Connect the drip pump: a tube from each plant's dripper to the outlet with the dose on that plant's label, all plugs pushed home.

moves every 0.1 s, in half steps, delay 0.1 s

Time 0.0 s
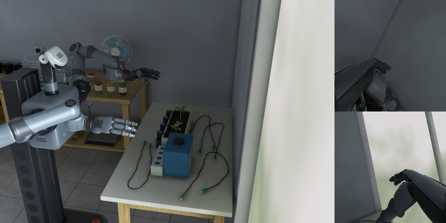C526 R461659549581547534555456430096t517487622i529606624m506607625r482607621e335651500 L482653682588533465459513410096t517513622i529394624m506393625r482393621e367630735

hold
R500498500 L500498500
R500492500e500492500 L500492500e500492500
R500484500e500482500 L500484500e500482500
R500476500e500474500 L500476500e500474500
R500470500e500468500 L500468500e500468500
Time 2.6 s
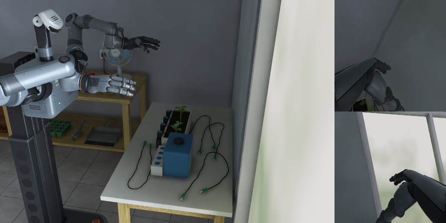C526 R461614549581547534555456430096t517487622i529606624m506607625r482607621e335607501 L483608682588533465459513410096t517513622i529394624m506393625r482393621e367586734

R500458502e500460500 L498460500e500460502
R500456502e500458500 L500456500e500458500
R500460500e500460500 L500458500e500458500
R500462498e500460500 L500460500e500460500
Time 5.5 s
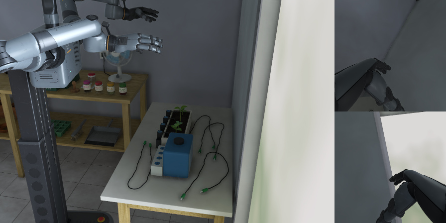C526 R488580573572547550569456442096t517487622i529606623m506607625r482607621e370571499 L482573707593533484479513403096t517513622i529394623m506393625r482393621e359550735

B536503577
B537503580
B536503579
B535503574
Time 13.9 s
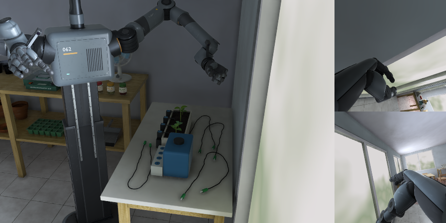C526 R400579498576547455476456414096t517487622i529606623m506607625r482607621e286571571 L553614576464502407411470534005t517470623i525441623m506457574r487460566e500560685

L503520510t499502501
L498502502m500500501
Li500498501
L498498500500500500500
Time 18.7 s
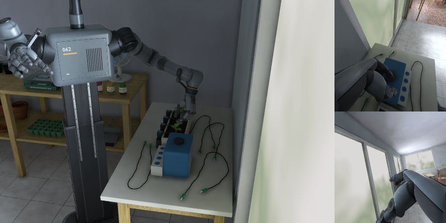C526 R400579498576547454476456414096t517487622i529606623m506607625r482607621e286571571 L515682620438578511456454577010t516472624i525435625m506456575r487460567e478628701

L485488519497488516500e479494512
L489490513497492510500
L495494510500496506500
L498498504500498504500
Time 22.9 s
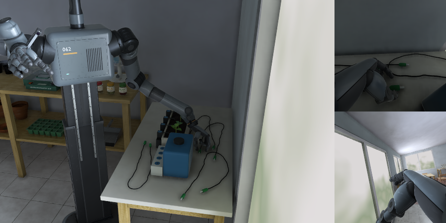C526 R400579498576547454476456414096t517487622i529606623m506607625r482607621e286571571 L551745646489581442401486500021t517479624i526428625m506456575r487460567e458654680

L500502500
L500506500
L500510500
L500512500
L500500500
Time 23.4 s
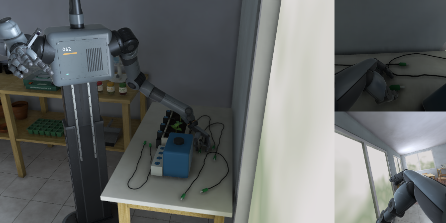C526 R400579498576547454476456414096t517487622i529606623m506607625r482607621e286571571 L551745646489581442401486500021t517479624i526428625m506456575r487460567e458654679

hold
Li500499500
hold
hold
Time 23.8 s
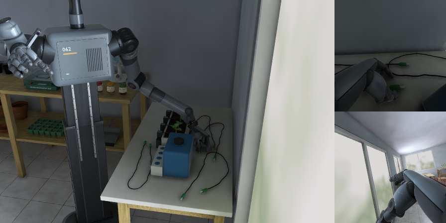C526 R400579498576547454476456414096t517487622i529606623m506607625r482607621e286571571 L551746646489581442401486500020t517479624i526429625m506456575r487460567e458654679

hold
hold
L500498500t500496500i500503500
Lt500494500i499505500
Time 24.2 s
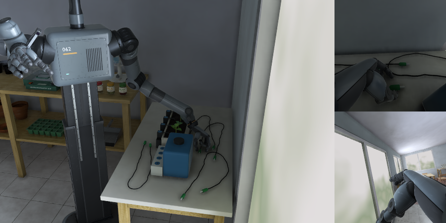C526 R400579498576547454476456414096t517487622i529606623m506607625r482607621e286571571 L551746646489581442401486500021t517479624i526428625m506456575r487460567e458654679

Lt500494500
Lt500494500i499505500
Lt500495500i499505500
Lt500495500i499505500
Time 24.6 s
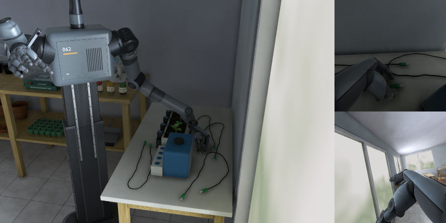C526 R400579498576547454476456414096t517487622i529606623m506607625r482607621e286571571 L551745646489581442401486500011t517472624i525434625m506456575r487460567e458654679

Lt500495500i500505500
Lt500495500i500505500
Lt500494500i500506500
Lt500494500i500506500
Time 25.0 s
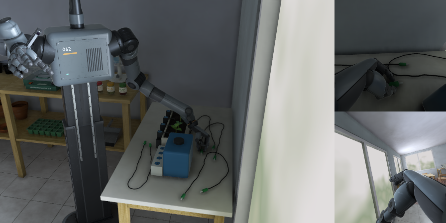C526 R400579498576547454476456414096t517487622i529606623m506607625r482607621e286571571 L551745646489581442401486500003t517467624i525439625m506456575r487460567e458654679

Lt500495498i499504498
Lt501489496i499510496m500500497r500500498
Lt502483494i499516493r500500497
Lt503483494i499516493m500500497
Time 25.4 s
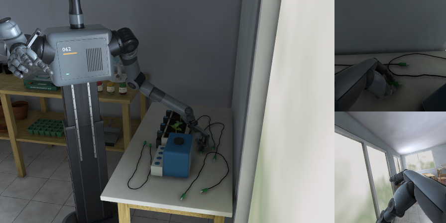C526 R400579498576547454476456414096t517487622i529606623m506607625r482607621e286571571 L551745646489581442401486500000t516465624i525442625m506456573r487460566e458654679

Lt503483494i498517493m500500497r500500497
Lt504483494m500500497r500500497
Lm500500497
L500502500m500500497r500500497
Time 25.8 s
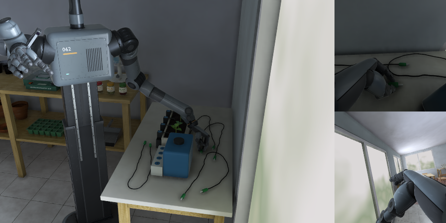C526 R400579498576547454476456414096t517487622i529606623m506607625r482607621e286571571 L551745646489581442401486500000t515464623i524443625m506456570r487460562e458654679

hold
Lt504487496i499512495m500500498
Lt501496499i499504499m500500501r500500501
Lt500501500i500499500
Lt500501500i500499500
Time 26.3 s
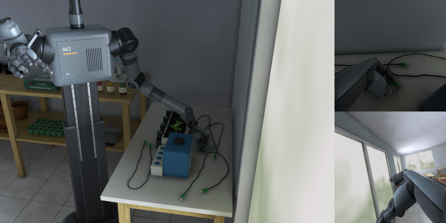C526 R400579498576547454476456414096t517487622i529606623m506607625r482607621e286571571 L551745646489581442401486500000t515465623i525442625m506456568r487460560e458654679

Lt500502500i500498500r500500501
Lt500502500i500498500
Lt500504500i500497500
hold
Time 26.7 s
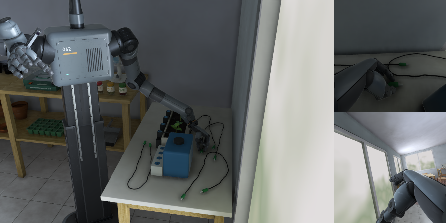C526 R400579498576547454476456414096t517487622i529606623m506607625r482607621e286571571 L551745646489581442401486500002t515466623i525439625m506456569r487460561e458654679

Lt499504500
Li500500499
Li500501500
hold
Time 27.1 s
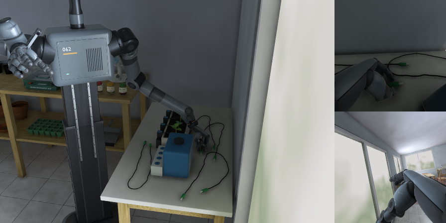C526 R400579498576547454476456414096t517487622i529606623m506607625r482607621e286571571 L551745646489581442401486500006t515470623i525438625m506456569r487460561e458654679

hold
L500504500
L498506500
L498506500
hold
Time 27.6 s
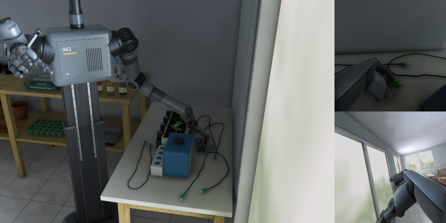C526 R400579498576547454476456414096t517487622i529606623m506607625r482607621e286571571 L551746646489581442401486500006t515470623i525438625m506456569r487460561e458654679

hold
Lt501499501i500503500m500500506r500500505
Lt501496501i500505500
Lt501496500i500506500
Lt500494500i499506500m500500502
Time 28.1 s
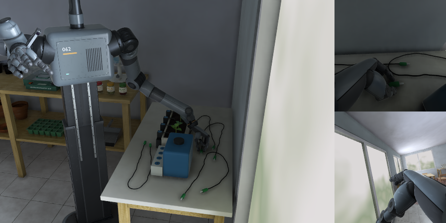C526 R400579498576547454476456414096t517487622i529606623m506607625r482607621e286571571 L551746647489581442401486500004t517469624i525440625m506456573r487460565e459654679

Lt500495498i500504498
L500506496t500488497i499510496m500500498r500500498
Lt502482494i499515493m500500497r500500497
Lt502481494i499516493
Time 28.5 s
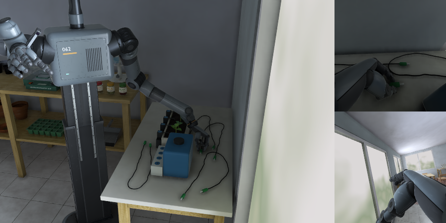C526 R400579498576547454476456414096t517487622i529606623m506607625r482607621e286571571 L550746647489581442401486500002t517468624i524443625m506456574r487460566e459654679

Lt502481493i499516493m500500497r500500497
Lt502481494m500500497r500500497
Lm500500497
Lm500500497r500500497
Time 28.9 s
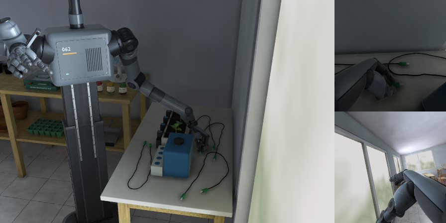C526 R399579498576547454476456414096t517487622i529606623m506607625r482607621e286571571 L550746647489581442401486500001t516467624i524444625m506456570r487460562e459654679

hold
Lt503480493m500500497r500499497
L500504498
L500500500i499516493m500500497r500499498
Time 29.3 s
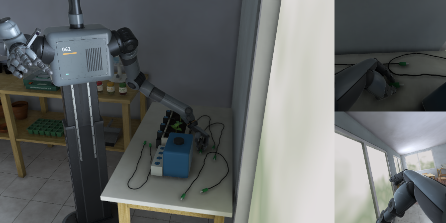C526 R399579498576547454476456414096t517487622i529606623m506607625r482607621e286571571 L550745647488581442401486500000t516467624i524444625m506456567r487459558e459654679

hold
hold
Li499517493m500499499r500499499
hold
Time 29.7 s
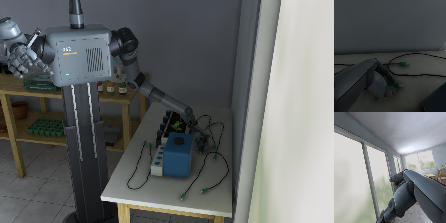C526 R400579498576547454476456414096t517487622i529606623m506607625r482607621e286571571 L550745646489581442401486500000t515466623i524444625m506456564r487458557e458654679

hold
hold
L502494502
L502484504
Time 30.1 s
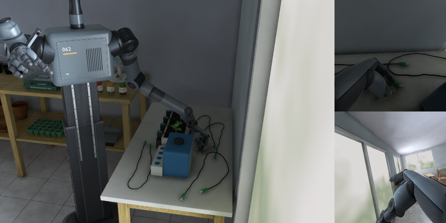C526 R400579498576547454476456414096t517487622i529606623m506607625r482607621e286571571 L550745646489581442401486500000t515466623i524444625m506455564r486457556e458654679

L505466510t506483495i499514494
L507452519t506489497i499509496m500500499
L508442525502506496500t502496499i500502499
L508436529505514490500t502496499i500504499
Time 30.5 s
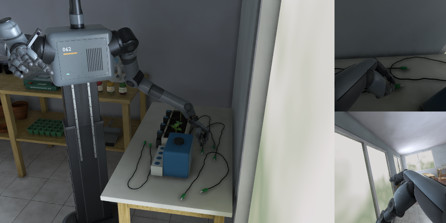C526 R400579498576547454476456414096t517487622i529606623m506607625r482607621e286571571 L551737649489581443401486500000t517459622i524450623m506455563r486457556e456652683

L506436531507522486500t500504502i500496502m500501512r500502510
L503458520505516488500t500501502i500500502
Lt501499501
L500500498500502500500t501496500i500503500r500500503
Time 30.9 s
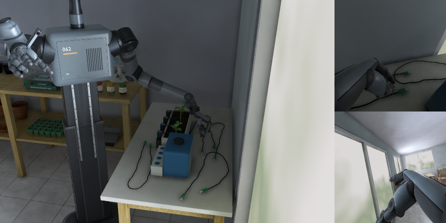C526 R400579498576547454476456414096t517487622i529606623m506607625r482607621e286571571 L552727655489584447401494511000t516462623i524447625m506457573r487460565e454647690

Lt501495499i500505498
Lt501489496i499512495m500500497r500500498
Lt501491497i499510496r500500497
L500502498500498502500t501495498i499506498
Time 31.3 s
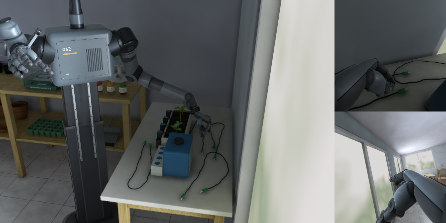C526 R400579498576547454476456414096t517487622i529606623m506607625r482607621e286571571 L553727654489584448401494511000t516459623i524450625m506456573r487460565e454647690

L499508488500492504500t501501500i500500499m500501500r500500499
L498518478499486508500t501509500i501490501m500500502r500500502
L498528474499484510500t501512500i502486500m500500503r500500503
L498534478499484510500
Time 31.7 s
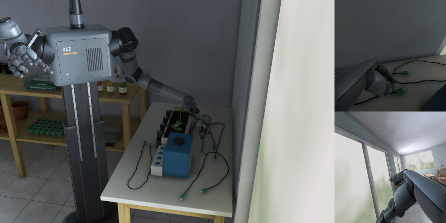C526 R400579498576547454476456414096t517487622i529606623m506607625r482607621e286571571 L552730651489584446401490505000t516463623i524445625m506457573r487460565e454649688

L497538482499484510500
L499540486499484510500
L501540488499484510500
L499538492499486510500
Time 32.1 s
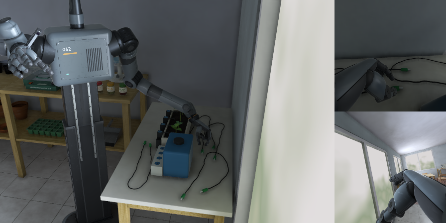C526 R400579498576547454476456414096t517487622i529606623m506607625r482607621e286571571 L552738647489582444402482493009t517471623i525436625m506456575r487460566e454653682

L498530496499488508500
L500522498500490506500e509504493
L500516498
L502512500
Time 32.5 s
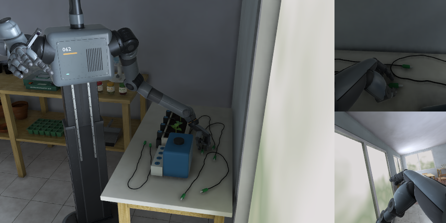C526 R400579498576547454476456414096t517487622i529606623m506607625r482607621e286571571 L552744646489581443404477485009t517472623i525436625m506456575r487460566e456655678

L500510500
L500506500
hold
hold
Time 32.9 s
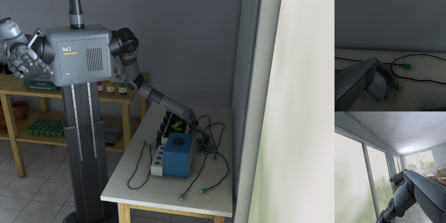C526 R400579498576547454476456414096t517487622i529606623m506607625r482607621e286571571 L552745647489581443404477485009t517472623i525436624m506456575r487460566e457656677

L500502500500500502500t500497500i500502500
L500502500500500504500t500496500i500503500
L500502500502500506500i500503500
Lt500497500i500504500
Lt500497500
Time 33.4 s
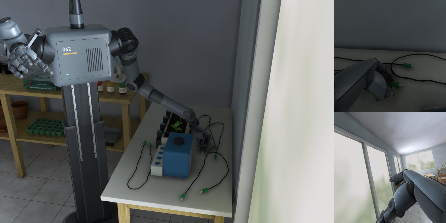C526 R400579498576547454476456414096t517487622i529606623m506607625r482607621e286571571 L552745647488581443404475485005t517469623i525438625m506456575r487460566e458656677

L500502500500500502500i500504500
Lt500501500i500501500
Lt501496498i500505498m500500499r500500499
L498502500t501489497i499511496m500500497r500500497
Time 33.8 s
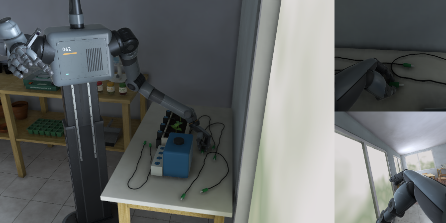C526 R400579498576547454476456414096t517487622i529606623m506607625r482607621e286571571 L552745647487581443405474485002t517467623i525441625m506456575r487460566e458656677

Lt502484495i499514494
Lt501490497i499508497m500500497r500500497
Lt502492498i500506498m500500497r500500497
Lt502491497i499508497m500500497
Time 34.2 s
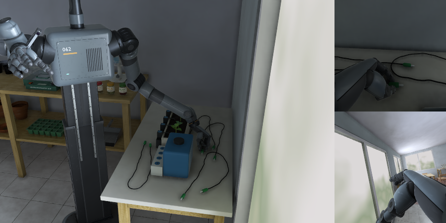C526 R400579498576547454476456414096t517487622i529606623m506607625r482607621e286571571 L552745646486581443405473485000t516466623i524443624m506456572r487460563e458656677

Lt502495499i500504499m500500497r500500497
Lm500500497r500500497
Lt501494498i499506498m500500497
L500496500t501491498i499508497m500500497r500499498
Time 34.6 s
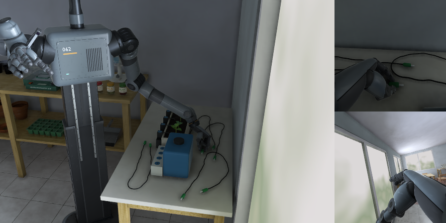C526 R400579498576547454476456414096t517487622i529606623m506607625r482607621e286571571 L552745647486581443405473485000t517466623i525442624m506456568r487459560e458656677

L500492500t501490497i499510496m500500497r500499498
L502484500t502495499i500505498
L502480500t502496499m500499498r500499499
L500486500
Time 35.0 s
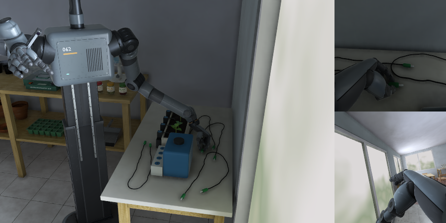C526 R400579498576547454476456414096t517487622i529606623m506607625r482607621e286571571 L552744647486581443405473485000t516465623i525442624m506456565r487458557e457655678

Lt501495498i499506498r500499499
hold
hold
L506496502
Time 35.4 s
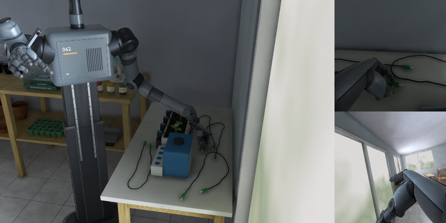C526 R400579498576547454476456414096t517487622i529606623m506607625r482607621e286571571 L552742647486581443405473485001t516466623i525442624m506455563r486457556e456655678

L512488507500502500500
L521476512502510500500
L531464518506518500500
L538452527508526503500
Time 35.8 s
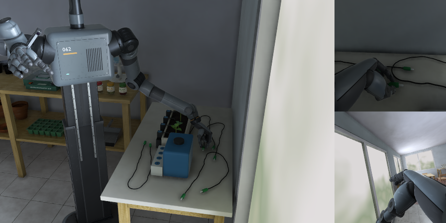C526 R400579498576547454476456414096t517487622i529606623m506607625r482607621e286571571 L554739648485582444404473487001t516466623i525442624m506455563r486457556e459654680

L540440535510532505500
L533434541510536505500t502493499i499506498
L527432542510538503500t502494499
L517432547510538499500
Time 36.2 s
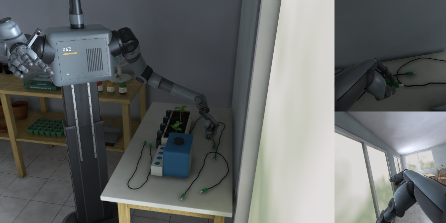C526 R400579498576547454476456414096t517487622i529606623m506607625r482607621e286571571 L562728655471584454405471507001t516466623i525442624m506455563r486457556e470646688

L508434549511536493500t502492498i499507498
L498436552511532485500t502494498i500506498
L492436552512530479500
L484438555510530477500i500507498
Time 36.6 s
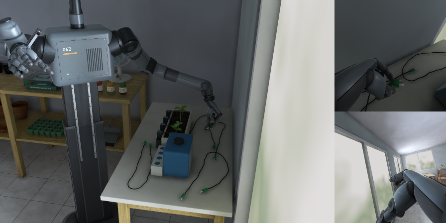C526 R400579498576547454476456414096t517487622i529606623m506607625r482607621e286571571 L564715664465588468408473527000t517465623i525442624m506455563r486457556e474638695

L478442557510530477500t502492498i499508497
L472446558508526475500t502490497i499510496
L468448558506524470500t502488497i499511496
L464450559504522468500t502487496i499513495e425500511
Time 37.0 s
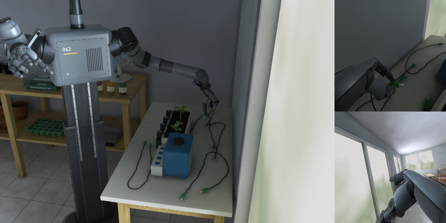C526 R400579498576547454476456414096t517487622i529606623m506607625r482607621e286571571 L560701678478596483413488547000t517466623i524442624m506455563r486457556e464631703

L460454559504522468500t503485495i499514494e423522490
L454460559504520468500e423534478
L452466559504520468500i499515494e428532473
L447470560506520468500e434518477
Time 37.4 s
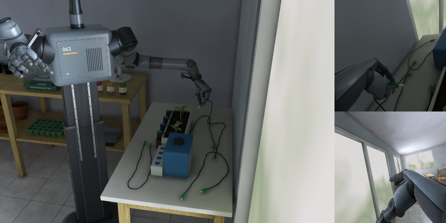C526 R400579498576547454476456414096t517487622i529606623m506607625r482607621e286571571 L553692689496599488420504560000t516465623i524443624m506455563r486457556e448634703

L445474560506522468500
L441480560504522468500
L439486560504520466500
L437492560504520466500
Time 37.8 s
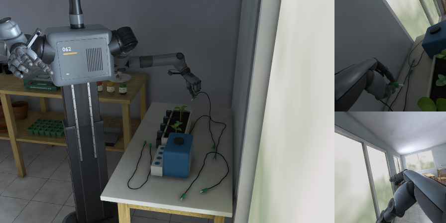C526 R400579498576547454476456414096t517487622i529606623m506607625r482607621e286571571 L541685703521597491435521573000t516465623i524443624m506455563r486457556e434635699

L436500557506520468500
L434510555506520468500e469498488
L434518551504520466500e474488498
L436528547504520466500t504487496i499512495e480482505
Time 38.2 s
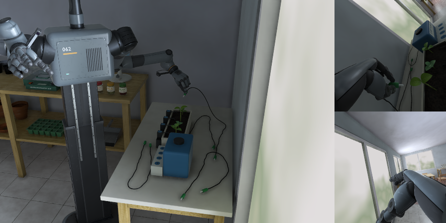C526 R400579498576547454476456414096t517487622i529606623m506607625r482607621e286571571 L527684715543590490453531582000t516465623i524443624m506455563r486457556e425635695

L436538547506518466500t503493498i499507498e487482507
L439548540509514465500t503494498i499505498e495488508
L444556532511508465500e498494504
L448566524514498469500e492502493
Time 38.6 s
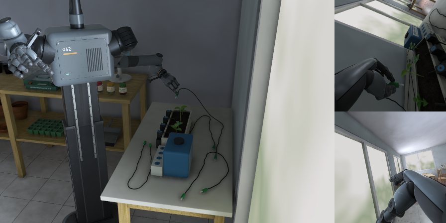C526 R400579498576547454476456414096t517487622i529606623m506607625r482607621e286571571 L516690724561578487470537588000t516465623i524442625m506455563r486457556e422632696

L457568517518488473500i499507497e487506487
L465562507518482479500i499507498e483508483
L474550504515482485500e483506483
L484536501511486491500e487504487
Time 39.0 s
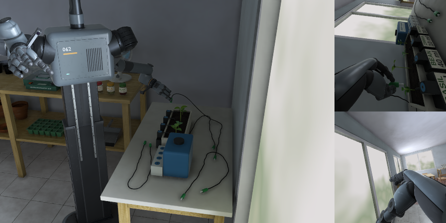C526 R400579498576547454476456414096t517487622i529606623m506607625r482607621e286571571 L506703729577564498475533591000t517465623i524442624m506455563r486457556e420633694

L492520499506490494500t501494499e489502491
L498508500e492500495
Le498500500
L500500500500500500500
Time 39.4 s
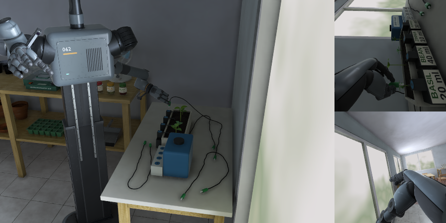C526 R400579498576547454476456414096t517487622i529606623m506607625r482607621e286571571 L503709730581558509469529591000t517466623i524442625m506455563r486457556e418634692

hold
hold
L494508500
L490518501e508498505
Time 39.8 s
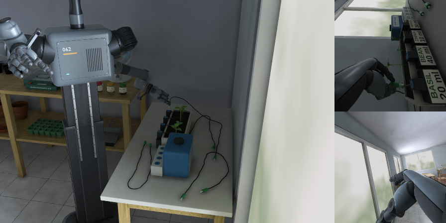C526 R400579498576547454476456414096t517487622i529606623m506607625r482607621e286571571 L503709730581558510469529591000t517466623i524442625m506455563r486457556e418634692

L492520501e511498509
L498516502e513498511
L500514500e511498509
L500512500e509498509
